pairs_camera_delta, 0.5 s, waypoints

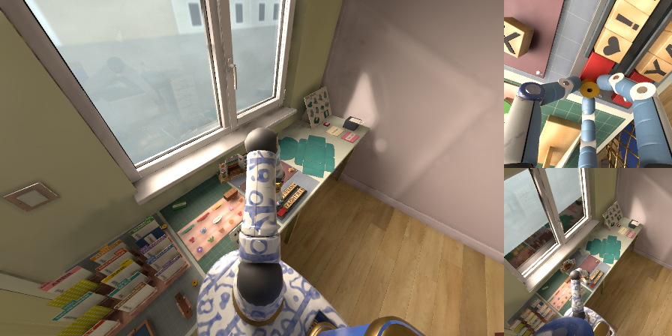R 115 213 955, 0 72 70, 66 53 -54, 22, tips 0 -18 146, 18 11 146, -15 10 146. Base. Head -46 44. Camera 1609, 0 -72 -69

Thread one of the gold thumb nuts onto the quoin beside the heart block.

position x=+2 y=-1 z=-1 rotation rx=+0.0 ry=-36.8 rz=-35.6 grip=+12 thumb thumb_x=+0 thumb_y=-7 thumb_z=+1 index index_x=+4 index_y=+2 index_z=+0 middle middle_x=-6 middle_y=+3 middle_z=+0 | base forward=+0 left=+0 turn_left=+0.0
